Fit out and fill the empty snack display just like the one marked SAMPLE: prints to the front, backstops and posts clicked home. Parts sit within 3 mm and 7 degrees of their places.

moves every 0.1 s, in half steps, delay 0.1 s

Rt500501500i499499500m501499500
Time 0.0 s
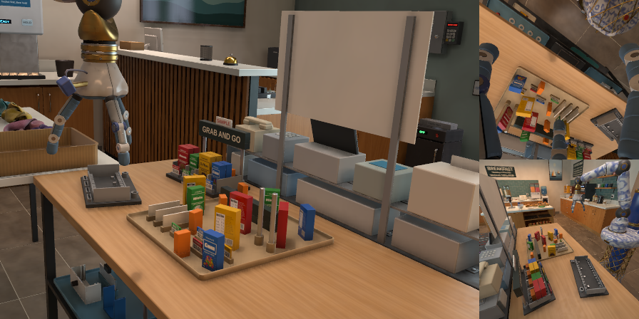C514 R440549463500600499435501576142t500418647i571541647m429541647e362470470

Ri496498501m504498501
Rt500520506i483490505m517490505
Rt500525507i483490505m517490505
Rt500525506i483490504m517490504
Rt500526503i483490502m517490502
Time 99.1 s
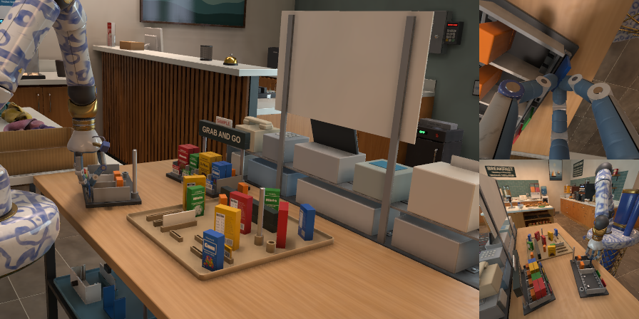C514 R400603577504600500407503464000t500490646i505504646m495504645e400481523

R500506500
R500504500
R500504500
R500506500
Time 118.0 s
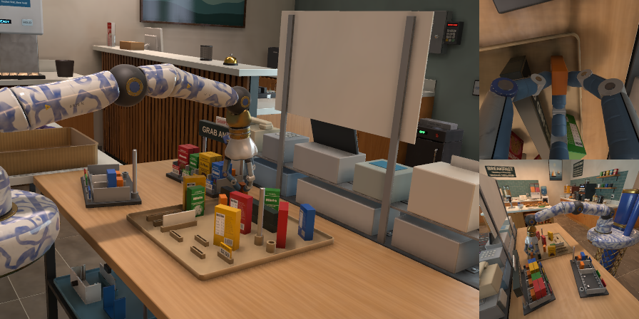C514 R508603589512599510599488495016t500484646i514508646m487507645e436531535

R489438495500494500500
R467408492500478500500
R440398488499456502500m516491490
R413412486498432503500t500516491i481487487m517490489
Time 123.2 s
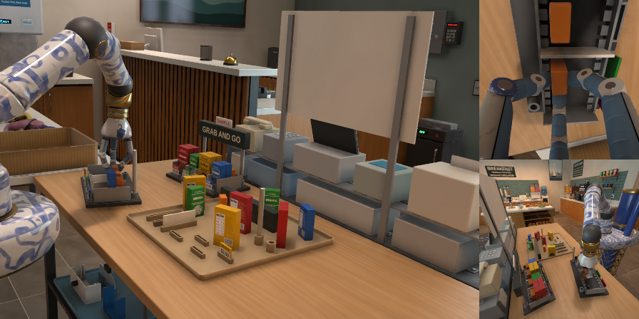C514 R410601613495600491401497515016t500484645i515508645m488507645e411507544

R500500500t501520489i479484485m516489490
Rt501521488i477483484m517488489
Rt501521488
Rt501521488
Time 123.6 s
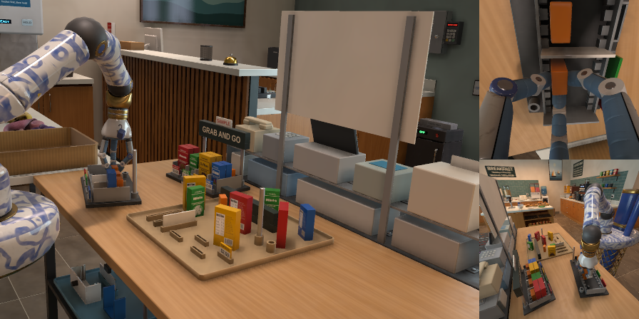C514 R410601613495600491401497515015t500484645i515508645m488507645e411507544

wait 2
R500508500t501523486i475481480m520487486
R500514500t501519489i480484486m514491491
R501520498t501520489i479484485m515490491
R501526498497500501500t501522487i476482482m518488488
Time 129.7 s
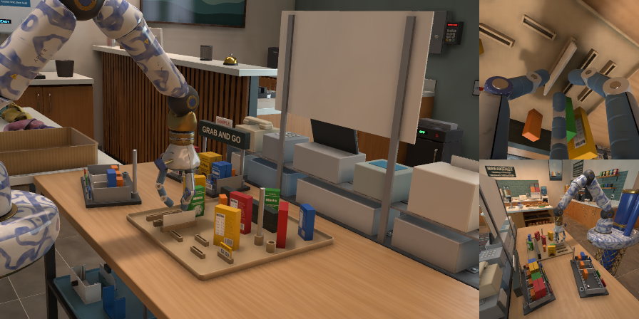C514 R468600539500600500442500581027t500478646i518511646m482511646e422485499

hold
hold
hold
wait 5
R499518502
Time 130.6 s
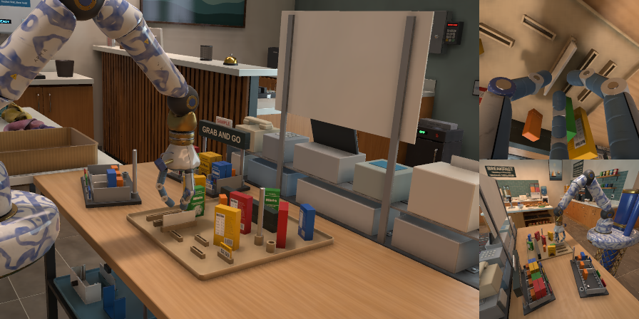C514 R468600539500600500442500581023t500481646i517510646m483510646e422485499

R499536502
R499536502
R498524499
R498512499
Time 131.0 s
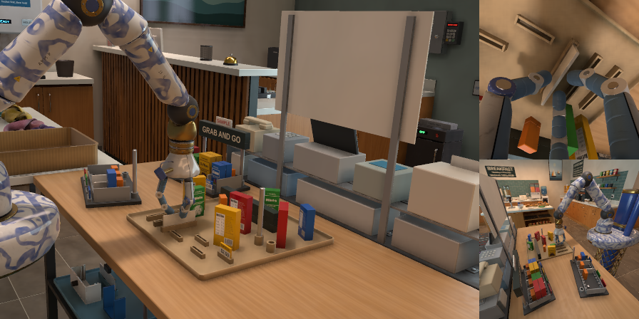C514 R467606539499600500442500581023t500481646i517510646m483510646e425487500

R500504500
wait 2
Rt500504500i497498500m504498500
hold
Rt500504500i497498500m504498500
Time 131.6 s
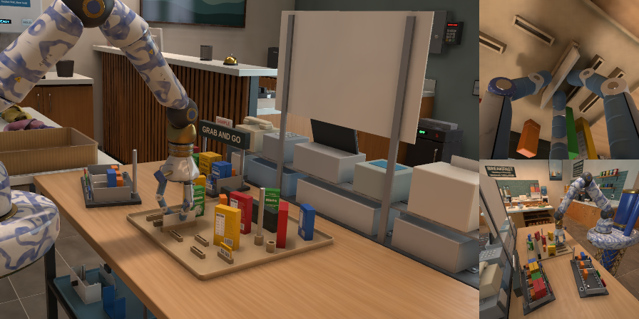C514 R467607539500600500442500581021t500482646i516510646m484509646e425488500

Rt500505500i497498500m504497500
Ri497498500m504498500
Rt500505500i497498500m504497500
Rt500505500i496498500m504497500
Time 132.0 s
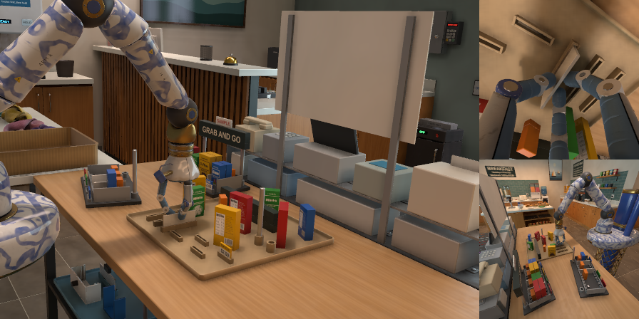C514 R467607539500600500442500581011t500488647i512507646m489507647e425488500

Rt500499500i496498500m500499500
Ri496497500
Rt500499499i496497500m499500499
Ri495497500
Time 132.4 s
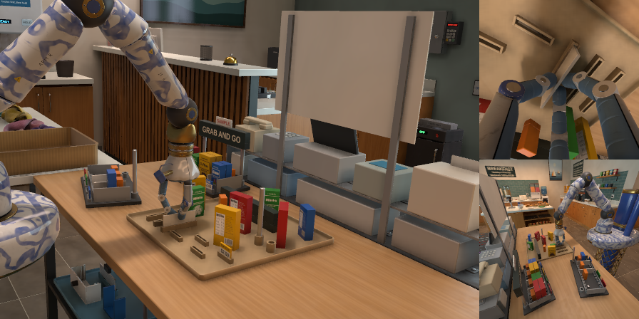C514 R467607539500600500442500581008t500488647i509506647m490506647e425488500

Ri497498499m501499499
Rt500511495i488492492m513493493
Rt500520488i478486481m524486483
Rt500526483i472482473m529483475
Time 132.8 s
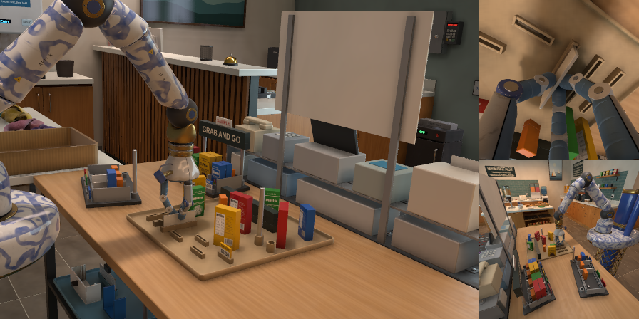C514 R467607539500600500442500581004t500488647i506504647m491505646e425488500

hold
hold
hold
R500470500
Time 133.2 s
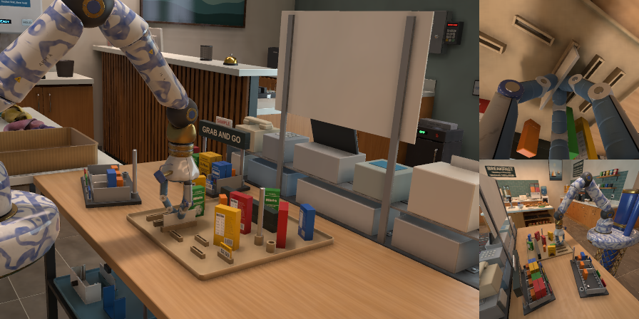C514 R467607539500600500442500581000t500490645i504504645m494504644e425488500

R499438502
R493404510
R485386521500502500500
R470386540500504500500
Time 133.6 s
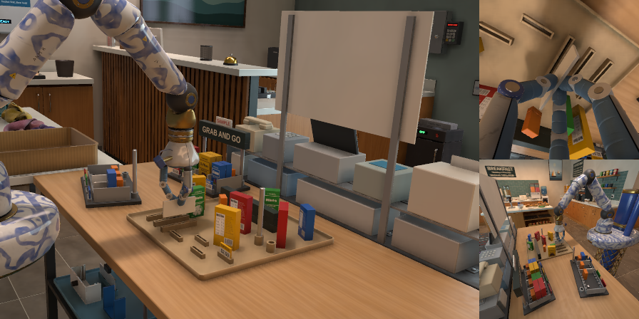C514 R467596540500600500442500581000t500490645i504504645m494504644e419483498

R453394557502506501500
R439412574501508503500
R429432585501508503500
R422452595501508503500
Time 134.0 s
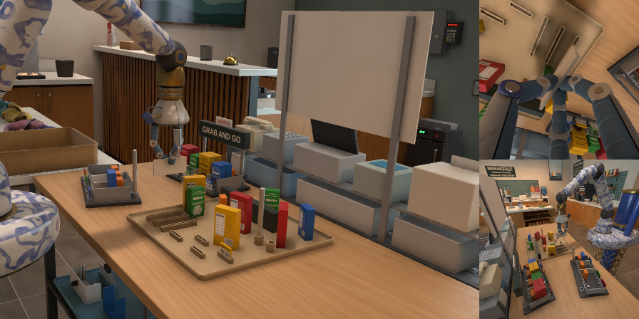C514 R460576548501600501445500583000t500490645i504504645m494504644e407476499

R419468597501510503500
R416480600500510500500
R415490602500510500500
R414498601502510501500
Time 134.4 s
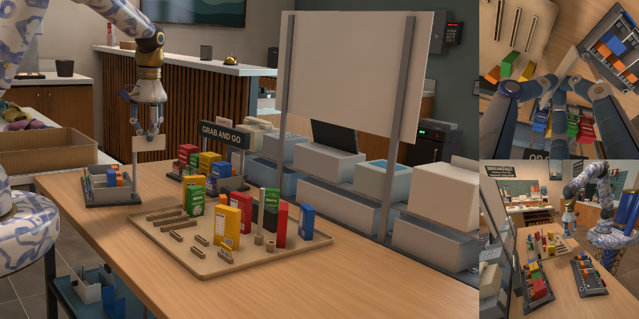C514 R443566568500600501451499587000t500490645i504504645m494504644e402475506

R415506602502510501500
R415512602502510501500
R415520599502510501500
R418532594502508501500
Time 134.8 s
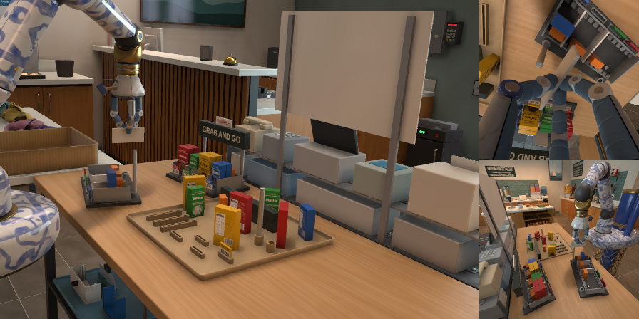C514 R425566590500600501457499590000t500490645i504504645m494504644e402480519

R423546590503508499500
R435570577503508499500
R450584558503506499500
R473578532
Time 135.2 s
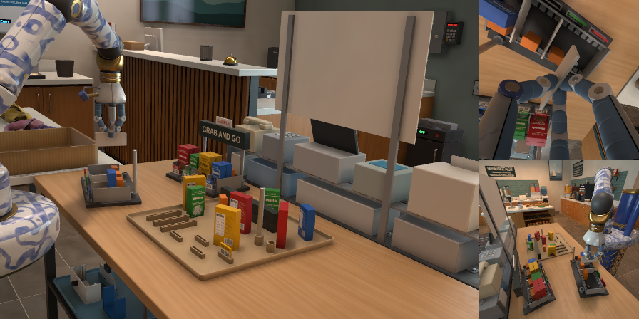C514 R407576611500600501464499593000t500490645i504504645m494504644e400489535

R492560512
R503534499
hold
R501500498
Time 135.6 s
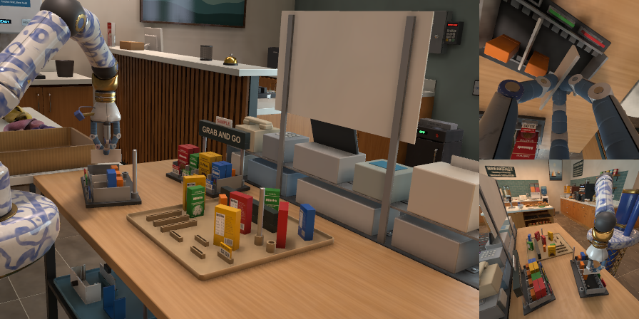C514 R403589616500600502465498594000t500490645i504504645m494504644e400495541

hold
R500502500
R497516501497500501500
R496532499493500500500e507522517
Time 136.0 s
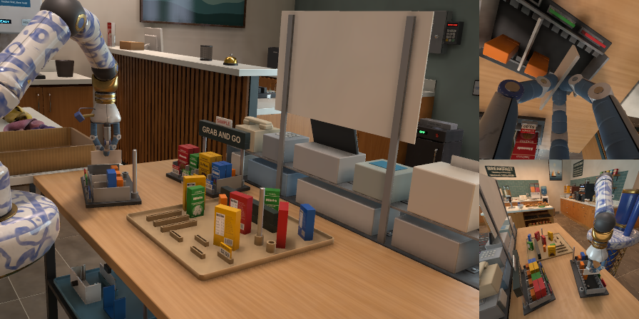C514 R403590616500600502465498594000t500490645i504504645m494504644e400495541

R497538501
R500534500
R501520498
hold
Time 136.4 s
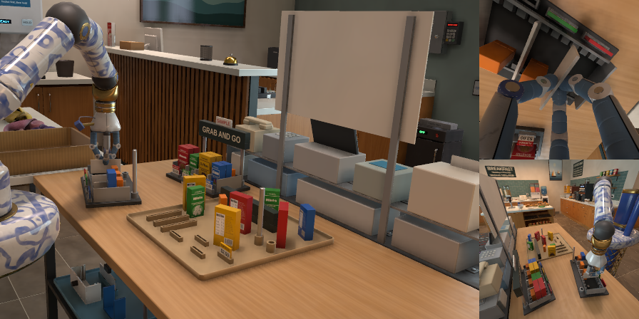C514 R403597616500600499465501594000t500490645i504504645m494504644e401499544

hold
hold
R498502499
R498506499
R500508500
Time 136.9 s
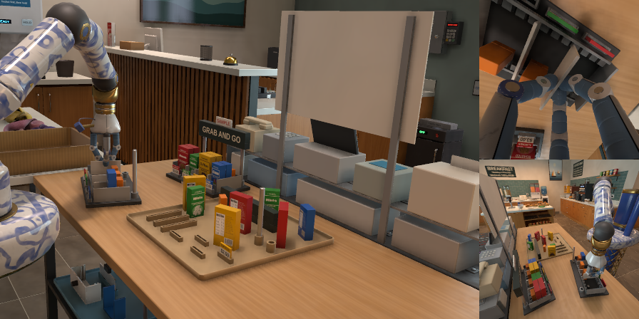C514 R403598616500600499465501594000t500490645i504504645m494504644e401499544

R500510500
R498510499
R498508499
R498506499503498499500
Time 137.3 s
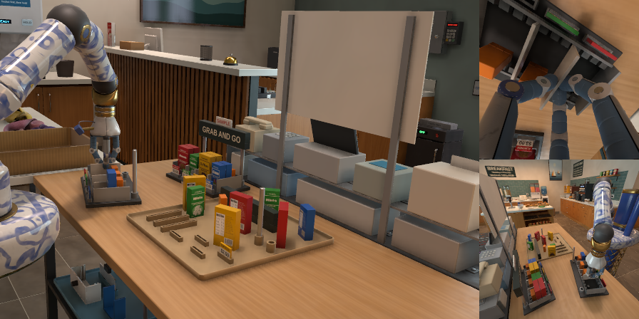C514 R403600616500600499465501594000t500490645i504504645m494504644e401500545

R500504500
R501504498500500500500
R500504500
R500504500
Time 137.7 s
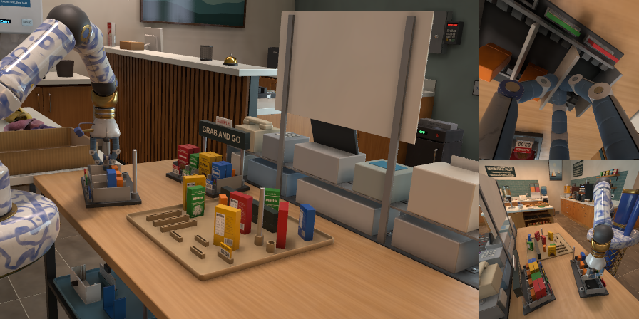C514 R403601616500600500464500593000t500490645i504504645m494504644e401500545

R500504500
R501504498
R500504500
R500506500
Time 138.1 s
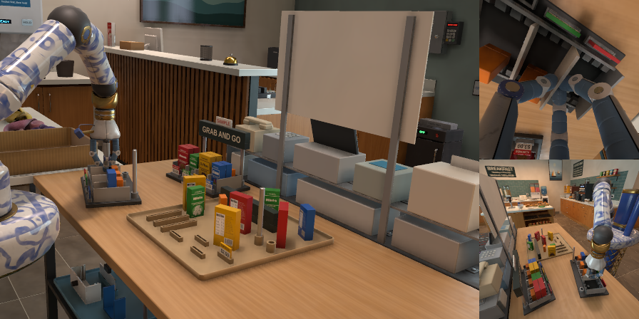C514 R403602616500600500464500593000t500490645i504504645m494504644e401501545

R500508500
R500510500
R500510500
R500508500
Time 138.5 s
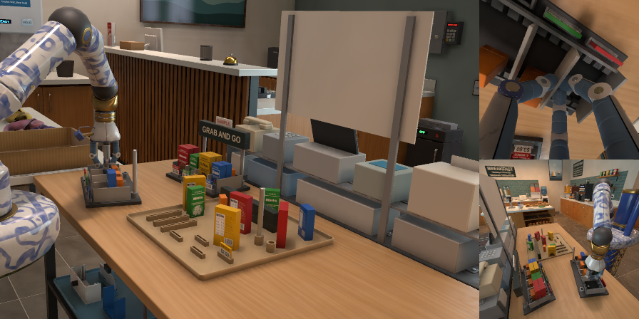C514 R403604616500600500464500593000t500490645i504504645m494504644e401502546

hold
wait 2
Rt500513493i485491489m515491490
Rt500499500i499500500m501500500
Ri501500500m499500500
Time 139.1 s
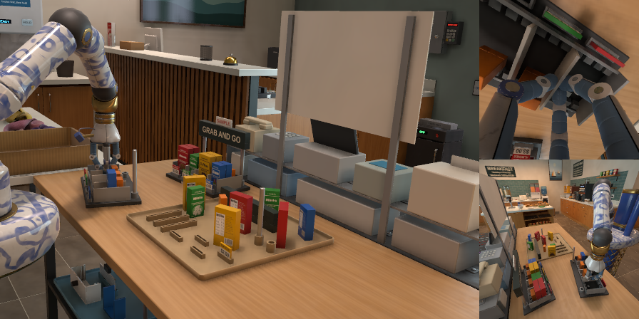C514 R403605616500600500464500593000t500490645i504504645m494504644e402502546

Rt500499500i501500500m499501500
Rt500499499i501501499m499501499
Rt500498499i502501499m498501499
Rt500494500i508504500m495502501
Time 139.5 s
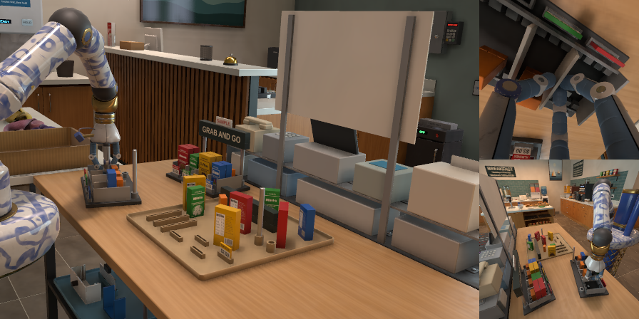C514 R403605616500600500464500593005t500487646i507506646m492506645e402502546

Rt500494501m494503502
Rt500496501i507503501
Rt500500501m496502501
hold
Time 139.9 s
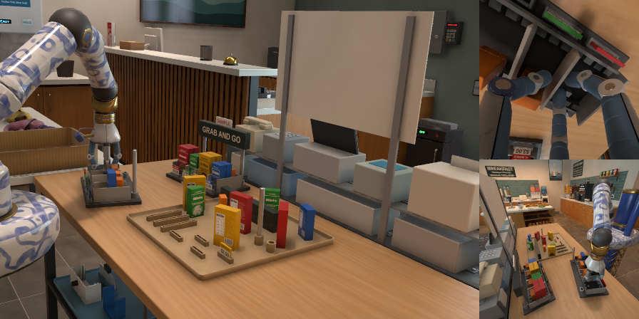C514 R403605616500600500464500593018t500481646i514509646m487508646e402502546

hold
R501470498
R502436497500502500500
R510400490500512500500
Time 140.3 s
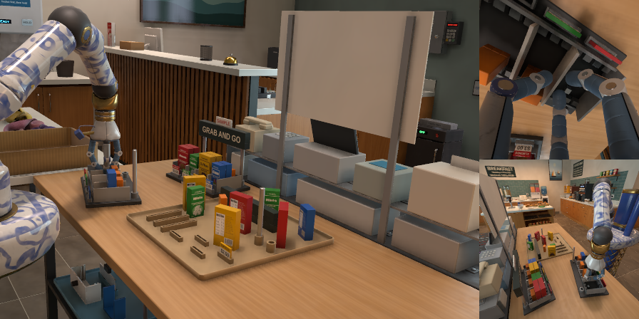C514 R403603616500600499464501593020t500482647i515509646m485509646e401501546

R519384479500524500500
R537388457500548500500
R552408436499570502500
R565440421499586502500
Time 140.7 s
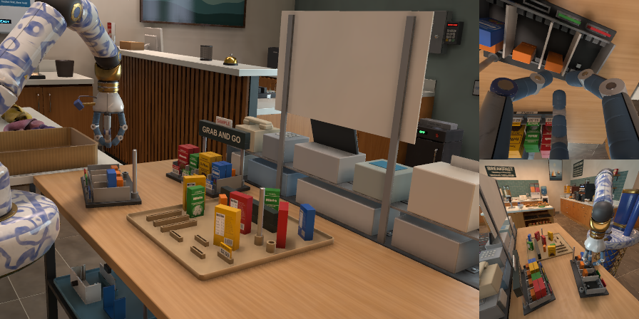C514 R408579609500600500489500599020t500482647i515509646m485509646e399490536

R571470415497592501500
R572488414497596501500
R572496414497596501500
R570500412497594501500
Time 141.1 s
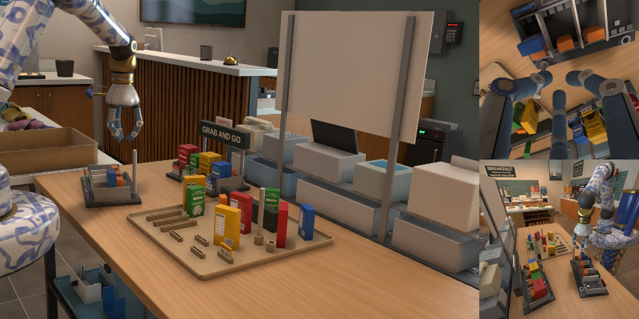C514 R422573591500600501554500584020t500482647i515509646m485509646e397480522

R570500412498594499500
R570498412498594499500
R572498414498594499500
R571500415497594501500
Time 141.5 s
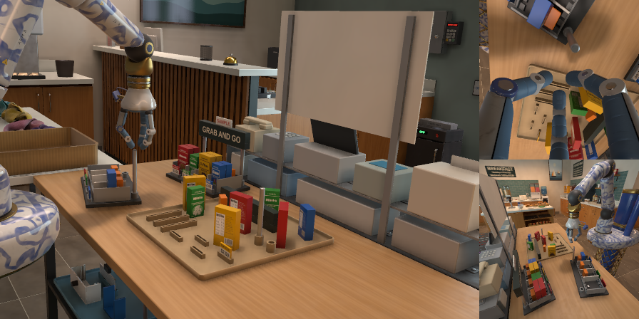C514 R437573573500600501595500530020t500482647i515509646m485509646e396475514

R569500414497594501500
R569498414498592499500
R570500412498594499500
R570502412498594499500
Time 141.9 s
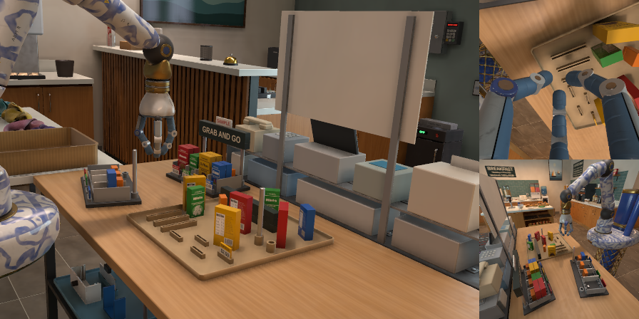C514 R452573554499600501593501463020t500482647i515509646m485509646e397474509

R570504412498594499500
R569506414498592499500
R569508414498592499500
R569512414498594499500
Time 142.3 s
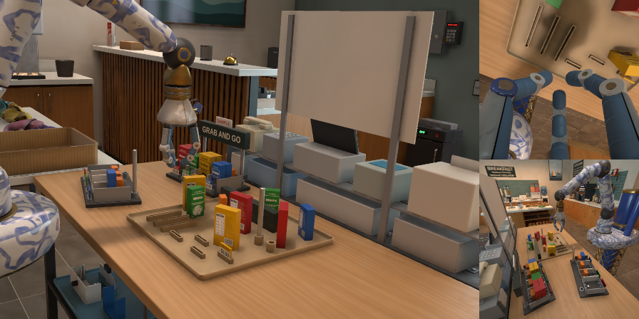C514 R466574536499600501548501412020t500482647i515509646m485509646e401475506

R569516414498594499500
R570520412498594499500
R569526414498592499500e550528498
R570538412498594499500
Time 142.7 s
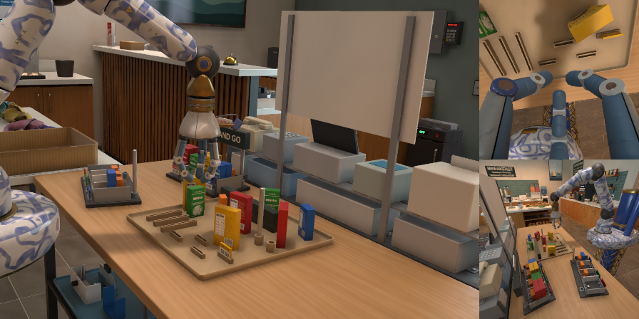C514 R481578518499600501481501402020t500482647i515509646m485509646e409478507

R569550414498592499500
R560570427498580499500
R549588439499566497500
R529584462498540496500
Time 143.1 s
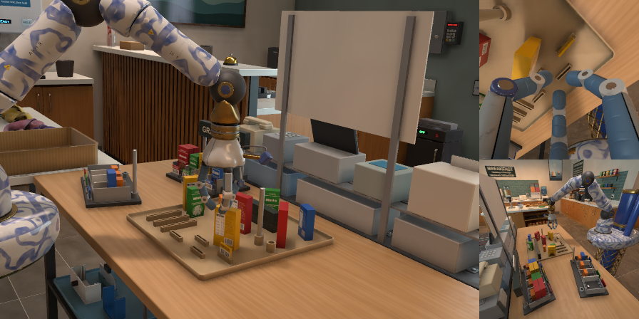C514 R495590501499600500426499432020t500482647i515509646m485509646e423488507

R510564485499516497500
R500534500
R499512502
hold
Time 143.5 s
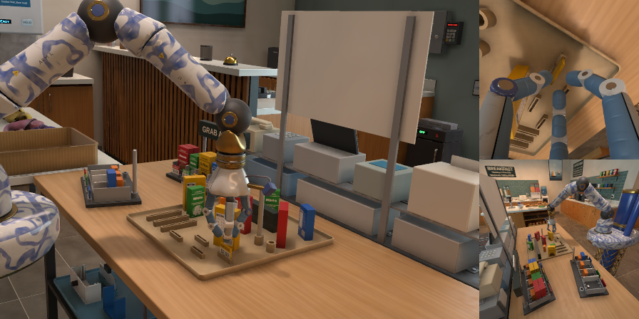C514 R497602498500600500418500442020t500482647i515509646m485509646e430495508

hold
R496520502
R495538504
R495538504
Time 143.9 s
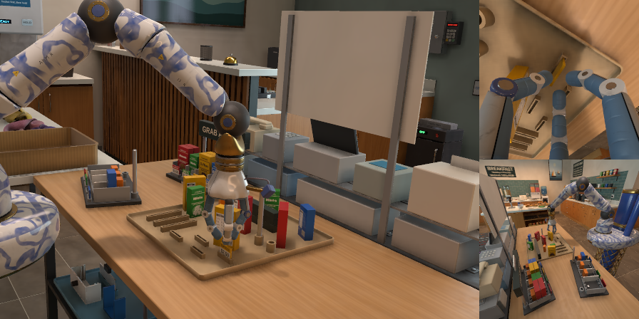C514 R497604498500600500419500442020t500482647i515509646m485509646e430496508

R499528502
hold
R500504500
hold
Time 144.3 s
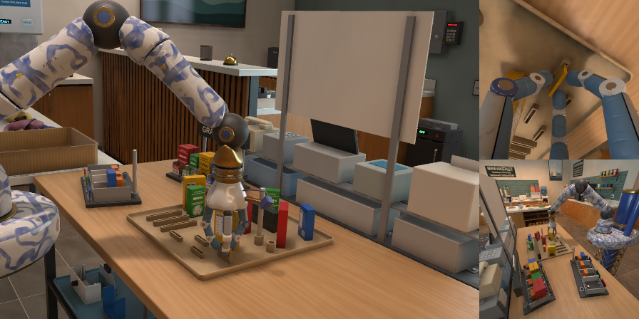C514 R496609498500600500419500442020t500482647i515509646m485509646e433498509

hold
Rt500503500i499499500m502499500
Rt500505500i497497500m504498500
Rt500506500
Rt500505500i496498500m504498500
Rt500505500i496498500m504497500
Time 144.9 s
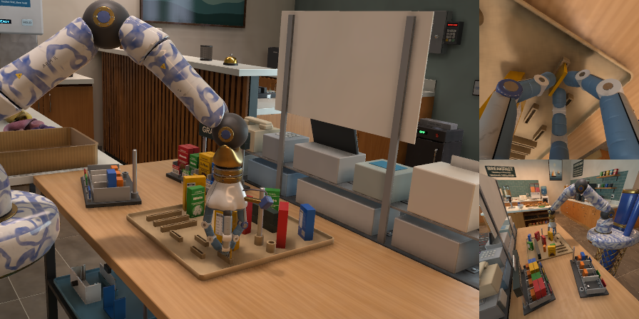C514 R496609498500600501419500442012t500488647i513507646m488507646e433498509

Ri496498500m504497500
Rt500500499i500499500m504497500
Ri501500500m505496500
Rt500500499m506496499
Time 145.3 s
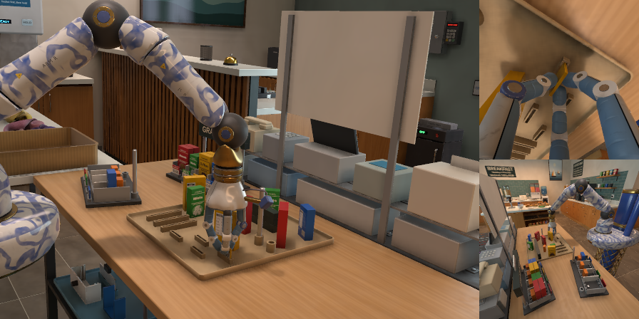C514 R496609498500600501419500442008t500488647i511507647m491506647e432498509

Rt500508497i492495496m507495496
Rt500519490i480488487m517489486
Rt500527484i471483477m526483476
Rt500527482i473483477m527482474
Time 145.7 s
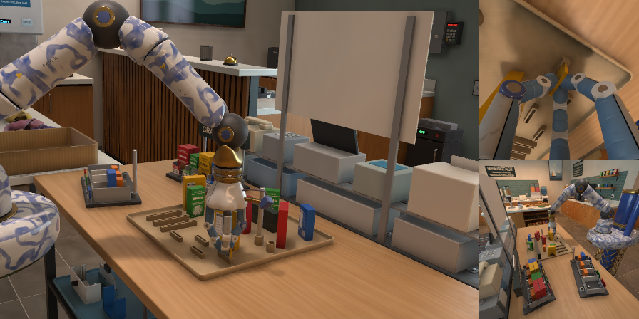C514 R496609498500600501419500442001t500490646i507505645m495505646e433498509

Ri475483478
Rm526481475
Rt500525483i474483476
hold
R498496499
R500470500
R496438502499494502500
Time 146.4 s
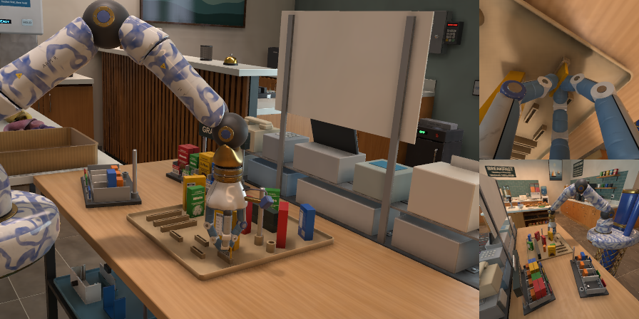C514 R496608498500600501419500442000t500491646i506505644m495505646e432498508

R485406514500474500500
R471392528500450500500
R457402541500428500500i474483477m525480475
R451424546499414502500
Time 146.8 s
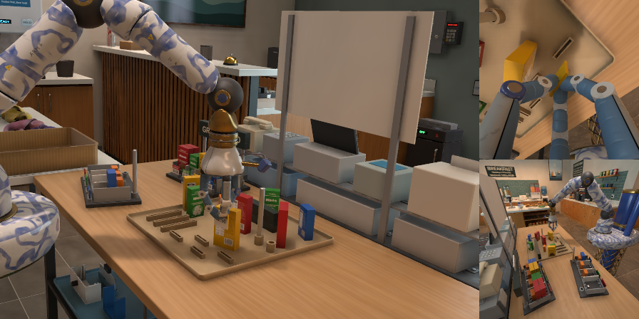C514 R492589502501600500435501424000t500491646i505505644m495505646e423489507

R446442550499406502500
R445456552501404503500
R443466551501406503500
R447474549501406503500
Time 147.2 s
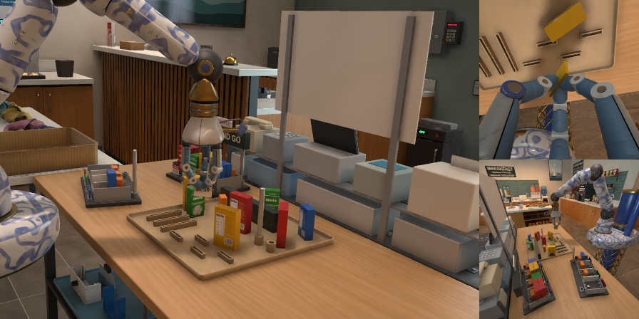C514 R481578512501600500497500400000t500491646i505505644m495505646e411479504

R446478550502406501500
R444482549502406501500
R444486549499406502500
R446488550499406502500
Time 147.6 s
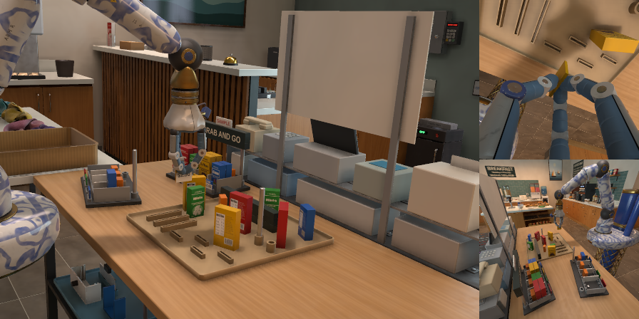C514 R469573523501600501562500421000t500491646i505505644m495505646e402474501

R446490550502406501500t501525483m524479475
R447492549502408501500
R446492550502406501500
R445494552501406503500
